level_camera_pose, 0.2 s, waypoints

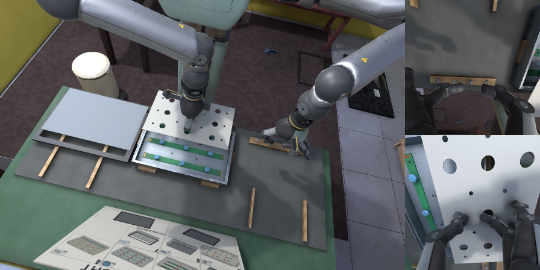R 29 688 413, -1 100 -5, 22 5 98, 19, tips 0 -16 145, 23 77 145, 0 21 147, -23 78 145. L 327 665 332, 1 100 0, -97 0 24, 28, tips 0 24 129, 23 -102 129, 0 -22 131, -23 -101 131. Base. Camera 1608, 9 88 47, 99 -11 0
R507672353499600495522505598019t500500500i500500500m500500500r500500500 L582666333501600500403500524028t500500500i500500500m500500500r500500500 B500500500

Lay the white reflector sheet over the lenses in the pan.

R505673339499600495522505598004t500521490m500468485 L582666333500600500403500523029t500500501r500498498
